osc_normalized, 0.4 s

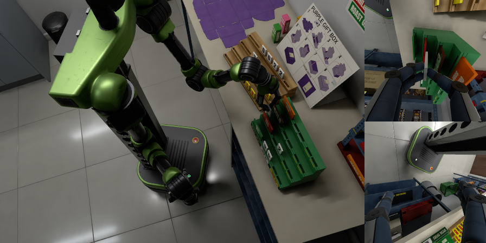R 279 -346 925, -17 46 -87, -52 71 48, 126, tips 0 -75 146, 12 74 147, -12 74 147. L 584 18 1068, 15 -30 -94, 90 44 0, 1, tips 0 10 144, 12 -9 146, -12 -8 146. Base. Camera 497 -622 2210, -22 41 -89, 97 19 -15

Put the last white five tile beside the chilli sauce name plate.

[0.000, -0.002, -0.001, 0.000, 0.000, 0.000, -1.00, 0.000, 0.000, 0.000, 0.000, 0.000, 0.000, 0.000, 0.000, 0.000, 0.199, -0.441, -0.097, -0.036, 0.014, -0.045, 1.00, 0.000, 0.000, 0.000, 0.000, 0.000, 0.000, 0.000, 0.000, 0.000, 0.000, 0.000, 0.000]
